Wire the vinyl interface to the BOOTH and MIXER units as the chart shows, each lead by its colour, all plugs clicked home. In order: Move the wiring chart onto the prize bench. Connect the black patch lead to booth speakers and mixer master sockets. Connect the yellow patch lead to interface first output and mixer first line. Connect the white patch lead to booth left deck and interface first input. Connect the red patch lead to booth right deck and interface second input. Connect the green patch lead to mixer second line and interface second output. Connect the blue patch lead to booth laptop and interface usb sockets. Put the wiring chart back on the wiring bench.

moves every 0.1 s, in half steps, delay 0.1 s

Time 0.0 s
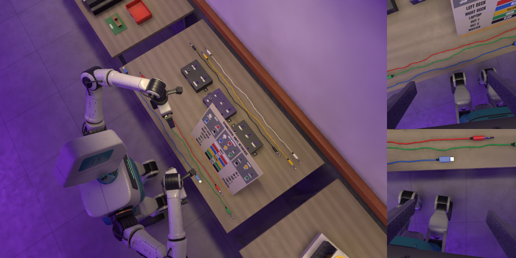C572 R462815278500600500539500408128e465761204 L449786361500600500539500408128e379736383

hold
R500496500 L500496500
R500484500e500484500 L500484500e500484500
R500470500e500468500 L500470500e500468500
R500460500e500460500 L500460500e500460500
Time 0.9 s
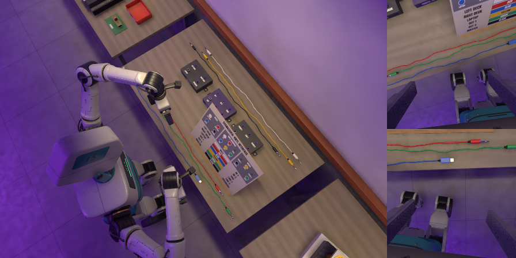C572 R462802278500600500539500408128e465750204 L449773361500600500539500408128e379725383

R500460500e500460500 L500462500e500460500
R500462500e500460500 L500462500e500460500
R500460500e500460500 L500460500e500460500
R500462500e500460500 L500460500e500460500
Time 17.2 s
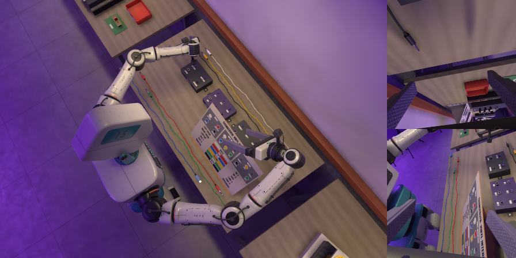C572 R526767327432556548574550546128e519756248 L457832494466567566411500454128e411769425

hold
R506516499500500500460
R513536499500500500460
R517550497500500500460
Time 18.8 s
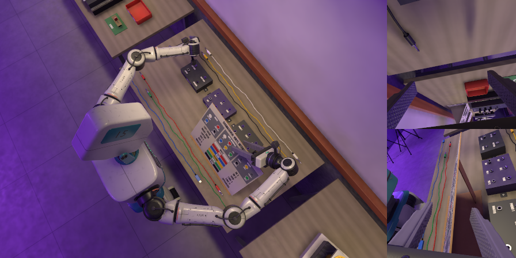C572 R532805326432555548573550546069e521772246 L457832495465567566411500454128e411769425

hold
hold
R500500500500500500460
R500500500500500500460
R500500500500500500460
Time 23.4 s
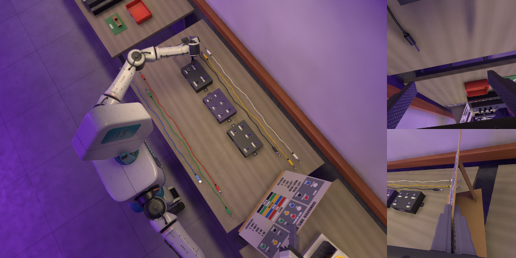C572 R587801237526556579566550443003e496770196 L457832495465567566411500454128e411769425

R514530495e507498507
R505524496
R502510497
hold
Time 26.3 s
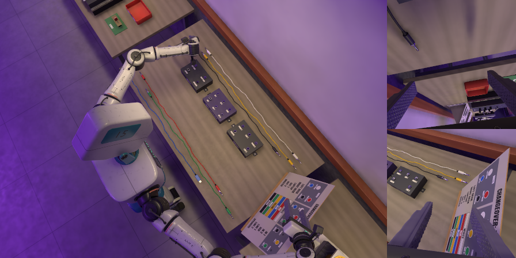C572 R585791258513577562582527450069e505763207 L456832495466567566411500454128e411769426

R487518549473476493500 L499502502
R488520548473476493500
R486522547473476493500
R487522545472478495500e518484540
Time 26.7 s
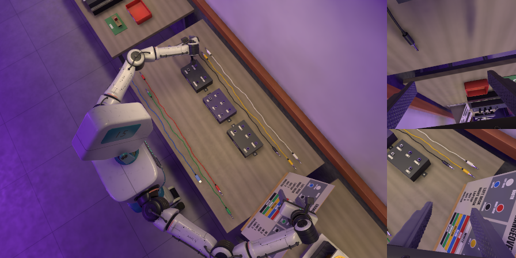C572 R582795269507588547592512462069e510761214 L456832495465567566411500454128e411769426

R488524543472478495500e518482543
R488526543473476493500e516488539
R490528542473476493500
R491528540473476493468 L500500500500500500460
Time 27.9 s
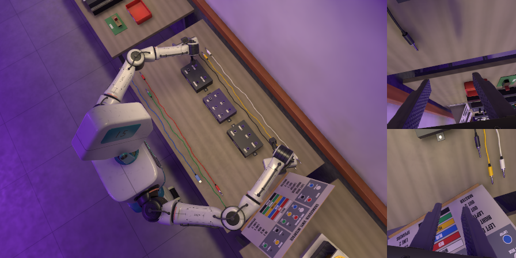C572 R575814297513598489598489518037e520756247 L456832495465567566411500454065e411769426

R495530538473478493500 L498500499
R494530540473476493500e497502569
R494532540473476493500
R496530539473476493500
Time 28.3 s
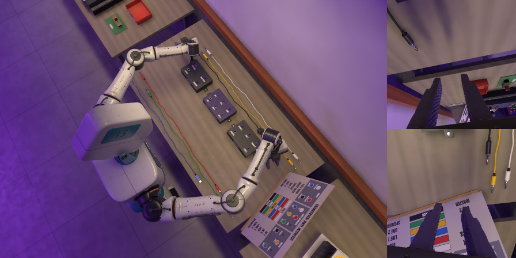C572 R574820304520594473593490535037e520758261 L456832495466567566411500454036e410769426

R495530538473478493500
R496528536476478492500
R497526532477480494500
R497522528482484494500
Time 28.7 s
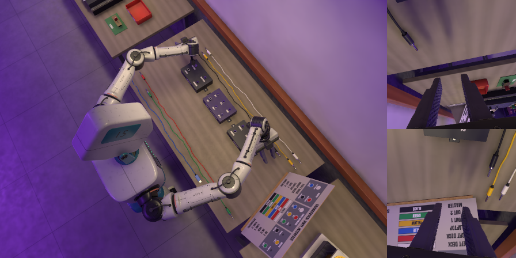C572 R573828314533584457584495554037e517761276 L456832495465567566411500454036e410769426

R496518522486486495500
R497512518488488496500
R499508509 L500500500
hold
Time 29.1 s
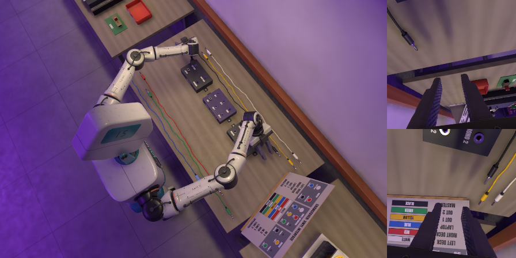C572 R572832319540577451577500564037e514765285 L456832495465567566411500454036e410769426

R502500501500500500500
hold
hold
B501500500
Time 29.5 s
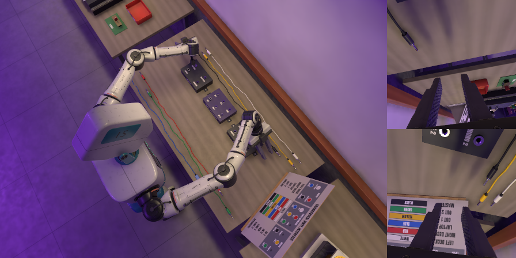C572 R572832320541577451577500564037e513766286 L456832495465567566411500454036e410769426

B509500500
B524500500
B539500500
B545500500
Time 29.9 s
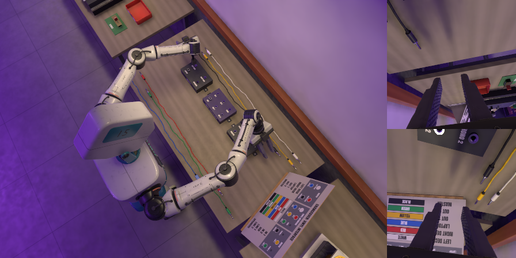C572 R576831322541577451577500564037e517766288 L459831497466567566411500454036e414769428

B541500500
B529500500
hold
hold
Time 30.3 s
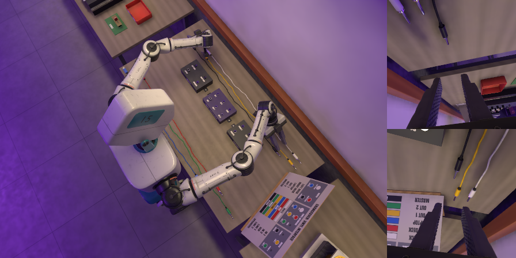C572 R591833332541577451577501564037e532766298 L475832507465567566411499454036e429769438

hold
hold
hold
hold
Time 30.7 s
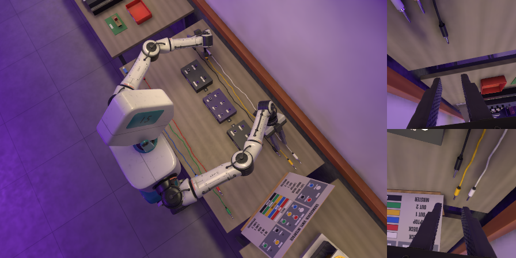C572 R591832331541577451577500564037e532766298 L474832507466567566411500454036e429769438

hold
R500528500 L500528500
R502558501 L502558501
R502572501 L502570501
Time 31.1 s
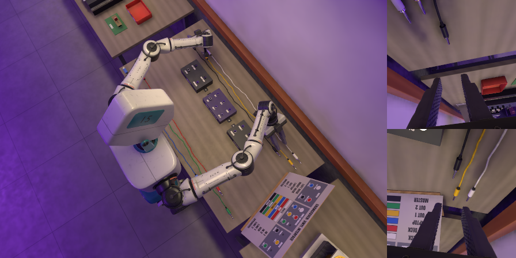C572 R591834331541577451577500564037e532767298 L474834507466567566411500454036e429770437

R501568498 L502566501
R500556500 L500556500
R500544500 L501544498
R500524500 L503524500
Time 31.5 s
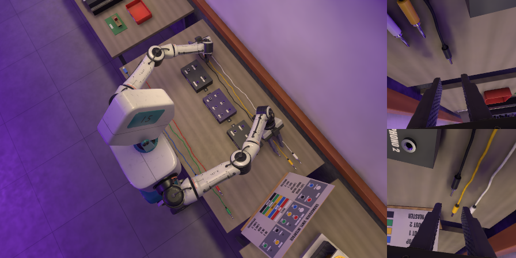C572 R591849331541577451577500564037e531776301 L474849507465567566412500453036e433778435

R500508500 L500506500
hold
hold
R500512503500500500489 L500512503500500500490
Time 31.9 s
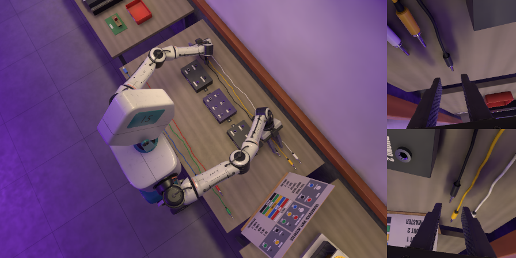C572 R591852331541577451577500564037e530778301 L474852507465567566411500454036e433780435

R500524503501502498500 L500524503
R499530504 L500530503
R499530504 L500530503501498498500
R500528503498500499500 L500528503
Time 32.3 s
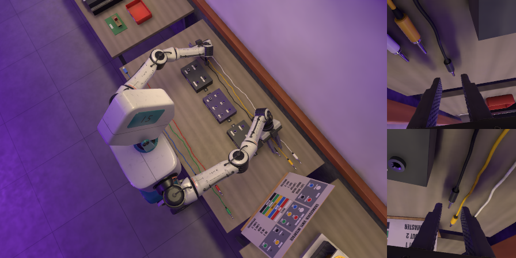C572 R591856332541577451577500563035e529781303 L475855508465567566411500454036e435783433

R500526500 L500526500
R500522500500500500500 L500520500
R500516503 L500516500
R500508503 L500510500
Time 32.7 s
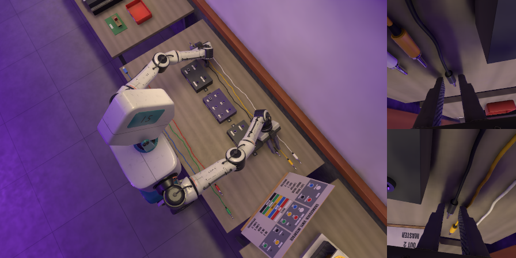C572 R591862332541576450578500563026e526785306 L474862508465567566412501453026e437787431

hold
hold
R500508500502500501475 L500506500497500500475
hold
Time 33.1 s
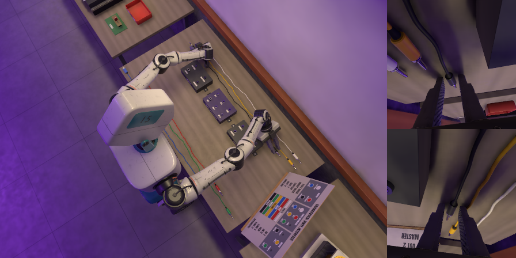C572 R591863332541576450578500563026e525786307 L474862508465567566412501453025e437788431

hold
L500506500500500500500
hold
hold
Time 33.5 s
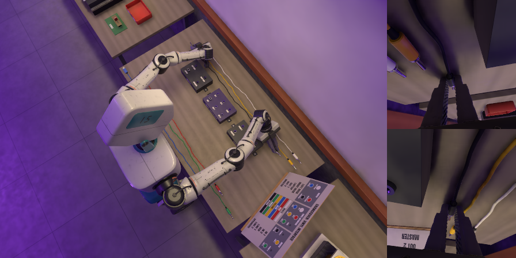C572 R591863332541576450578499563013e526786306 L474862508465567565412500453013e437788431

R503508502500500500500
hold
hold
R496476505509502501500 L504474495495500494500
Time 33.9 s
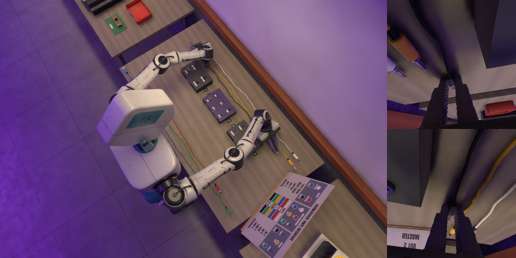C572 R591863332541576450578500563013e525786307 L474862508465567566412500452013e438788431

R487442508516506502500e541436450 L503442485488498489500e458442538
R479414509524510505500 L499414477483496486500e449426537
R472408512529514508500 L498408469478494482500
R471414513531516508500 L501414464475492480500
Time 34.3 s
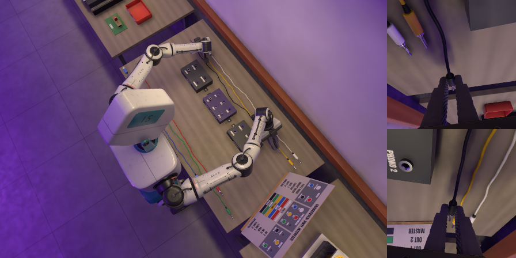C572 R588849334537583459581493558014e532775298 L475849504470575559413504451014e430778437

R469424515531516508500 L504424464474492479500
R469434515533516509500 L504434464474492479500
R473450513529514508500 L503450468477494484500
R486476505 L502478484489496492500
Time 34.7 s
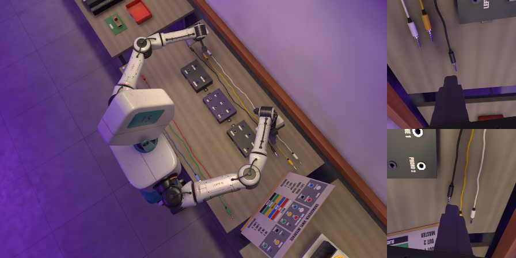C572 R581833338528593477588484546000e537765284 L475833496481589541417508445000e419768441

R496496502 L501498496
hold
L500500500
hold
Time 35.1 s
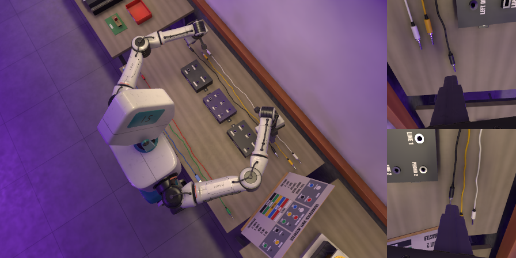C572 R580832338527594480589484544000e538763281 L476831495482591538417508444000e417766442

R504506498497498500536 L498506503503500502536
R509516494490496500500 L495516511509500509500
R514526491486496499500 L493526517514500515500
R520534490483494500500 L491534523519500518500
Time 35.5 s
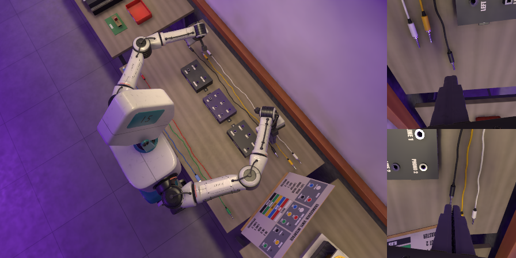C572 R581833337527593477588486545002e537764283 L475833496480589541417507444000e419767441

R523540489480492500500 L491538526520500520500
R521544488480492500500 L491542523520500520500
R518544488483492500500 L490542520520498517500
R517544490484494498500 L493542517517500514500
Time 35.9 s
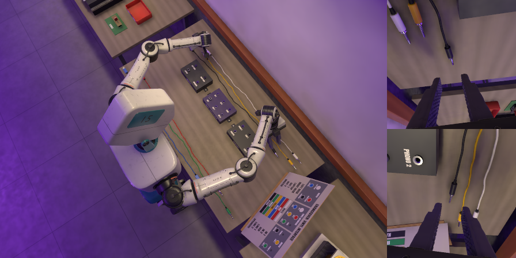C572 R585842335528589465586494551036e535770291 L473841501467578553417503445036e426772439

R513540492486496499500 L495540514513500512500
R511536495490496500500 L495538511510500510500
R507526497496496499500 L497526508507500507500
R504512498498498499500 L498510503
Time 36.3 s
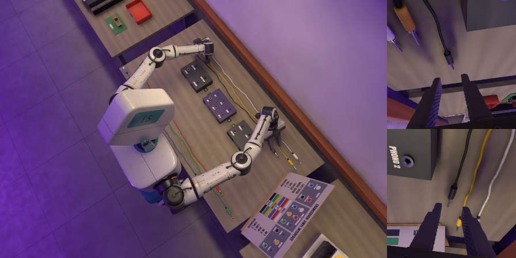C572 R588852333529585456583500555036e531776299 L471851504459568561417500444036e433780435

hold
hold
hold
R501510498500506500486 L502512501500496500486
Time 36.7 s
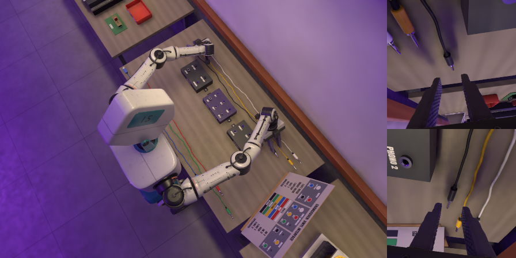C572 R589852333529585456583500556036e531778300 L471852504459567562417500444036e434781434

R501522496500512500500 L499524502500490500500
R498530496500514500500 L499530502500488500500
R500528497500512500500 L499530502500490500500
R500526497498508499500 L499528502
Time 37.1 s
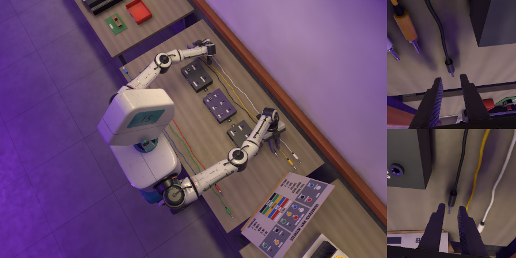C572 R589857332525585454588500548022e528781304 L471857505454567559421500439023e440785430

R501524498498504499500 L499524502500498500500
R500520500 L500520500501498498500
R500516500 L500516500
R500510500 L500508500
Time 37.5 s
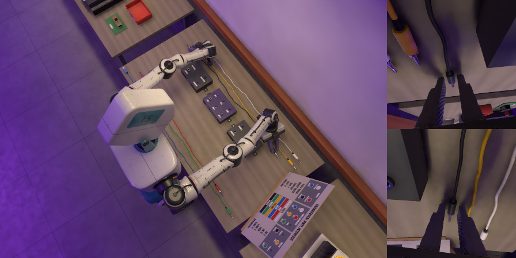C572 R589862332524585453589500546022e523786310 L470861505453567557423500437022e445790425

hold
hold
R500500500500500500478 L500500500500500500478
hold
hold
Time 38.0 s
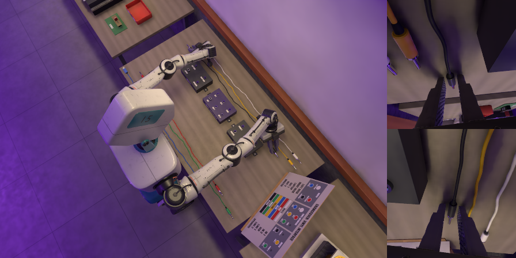C572 R589863332524585452589500546022e522787311 L471862505453567558422500437022e445791424

hold
hold
hold
hold
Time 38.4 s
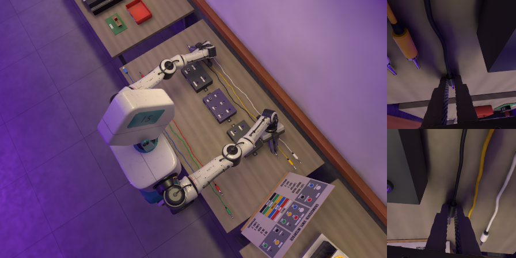C572 R588863332524585453589500546012e522787311 L470862505453567558422500437012e445791424

hold
R496478505507502500500 L502478497495498496500
R491456509512504501500 L503456490493498493500
R484436508518508503500e547440435 L502434480488498486500e442432557
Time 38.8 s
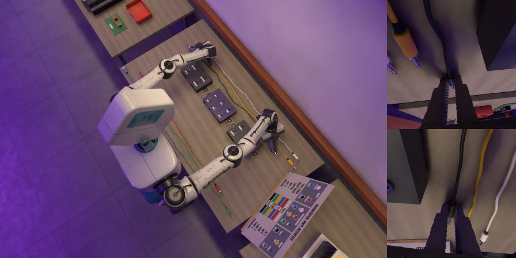C572 R588861332524585454589499545013e525785307 L471861505454568557423500437012e444789426

R475420511525510503500 L501420474483498483500e438426552
R472412515529512504500 L503414468478496479500e442430540
R470418518533512506500 L507418463475494477500e446444527
R470428518534512507500 L507428463475494477500
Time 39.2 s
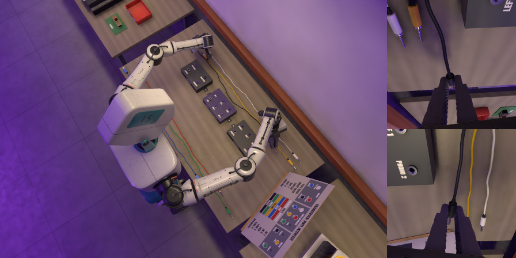C572 R584845335521593468592492538013e535771290 L472844499463580548424503435012e430774437

R468438517534514505500 L507440463475494477500
R470446518534514505500 L507448463476496475500
R470452518534512505500 L507454463476496475500
R471456516534512505500 L507460463476496475500
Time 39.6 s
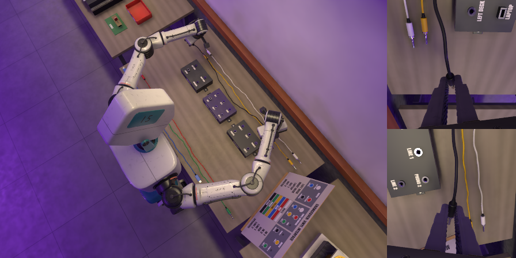C572 R577830339516598492596487526013e539764274 L473830491477593531427505432012e419766441

R471462516534512505500 L508466461476496478500
R470466518534512505500 L508470461476494478500
R468470517535512506500 L508472461476494475500
R468472517535512506500 L508474459476496475500
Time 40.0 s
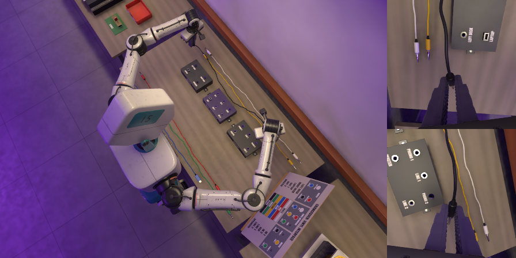C572 R570821343514598516598484513013e539764260 L475822482494599513430505428012e411764443

R467474518534512505500 L507476456476496475500
R464476519534512505500e490508446 L508478454476496475500
R462478519534512505500e486508441 L508480454476496475500
R459484520535512503500 L509486450476496475500e459506502
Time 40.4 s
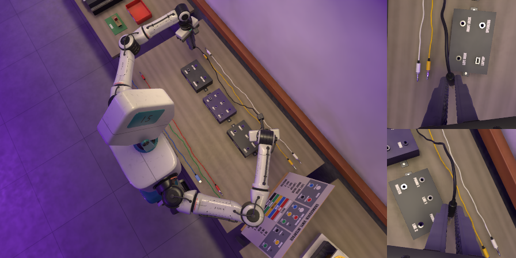C572 R563815347514590540599485499013e538767247 L477816473514599495434505425012e402766444

R456488520535512503500 L510490445476496475500
R452494522534512505500 L509494440476496475500
R448502524534512505500 L508502434475496477500
R445514525535512503500 L509514430476496475500
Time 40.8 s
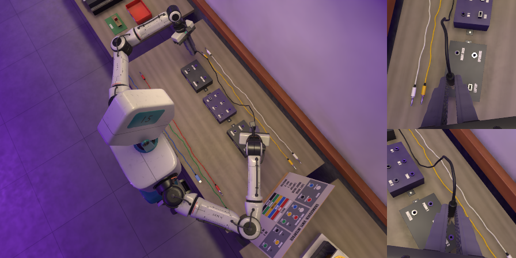C572 R554813351517579559599488488013e534770236 L479814462530593481437504423012e391768444

R441528524535512503500 L508526427476496475500
R440546521532510503500 L507544431479498478500
R449564520526508504500 L508564441481498482500
R465572514518506503500 L506572457485498487500
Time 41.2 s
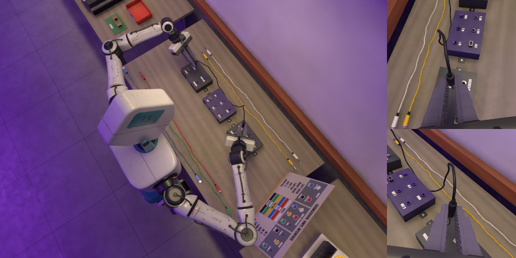C572 R540819357522560577597496475013e531779230 L481820445548580465440501420012e378773442

R479570509512504501500 L502570477491498491500
R489560505 L499562487496500495500
R496550502503500500500 L499552494
R500534500 L500534500
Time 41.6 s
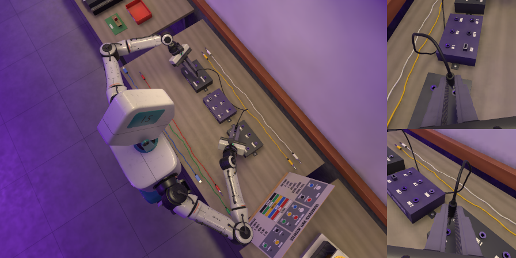C572 R534834359524552582596501472013e528791229 L482834438555573459441499419012e374776441

R501514498 L500514500
hold
hold
hold
